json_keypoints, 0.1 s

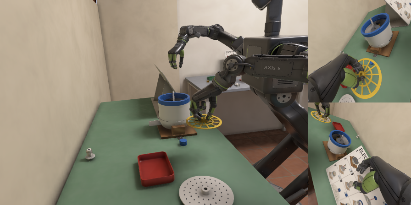R 445 -219 271, 0 1 -100, 72 69 1, 32, tips 15 23 124, 23 70 125, 6 70 125, -10 40 66, -22 39 59. L 392 301 154, 1 -1 -100, -90 44 -1, 13, tips 15 -32 124, 23 -60 125, 6 -62 125, -10 -43 56, -22 -42 51. Base. Camera 535 1030 457, 5 -95 -31, -100 -3 -7
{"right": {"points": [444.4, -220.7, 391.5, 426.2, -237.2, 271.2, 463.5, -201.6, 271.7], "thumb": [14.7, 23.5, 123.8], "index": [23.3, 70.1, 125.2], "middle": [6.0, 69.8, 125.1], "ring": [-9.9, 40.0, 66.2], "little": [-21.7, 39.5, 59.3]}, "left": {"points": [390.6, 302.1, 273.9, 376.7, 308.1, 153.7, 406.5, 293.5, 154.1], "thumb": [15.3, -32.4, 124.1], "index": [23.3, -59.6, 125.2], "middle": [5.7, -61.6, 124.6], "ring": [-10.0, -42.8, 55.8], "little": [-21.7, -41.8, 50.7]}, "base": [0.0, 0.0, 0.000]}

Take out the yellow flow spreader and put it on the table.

{"right": {"points": [444.2, -220.8, 391.5, 425.9, -237.4, 271.2, 463.4, -201.5, 271.7], "thumb": [14.7, 23.2, 123.9], "index": [23.3, 70.3, 125.2], "middle": [6.0, 70.0, 125.2], "ring": [-10.0, 40.0, 65.8], "little": [-21.3, 39.2, 58.6]}, "left": {"points": [378.3, 332.6, 234.8, 370.0, 336.0, 114.7, 388.0, 327.3, 114.9], "thumb": [16.5, -47.3, 119.0], "index": [22.0, -53.1, 123.0], "middle": [6.1, -54.8, 122.0], "ring": [-10.1, -43.0, 55.7], "little": [-21.1, -41.5, 50.9]}}
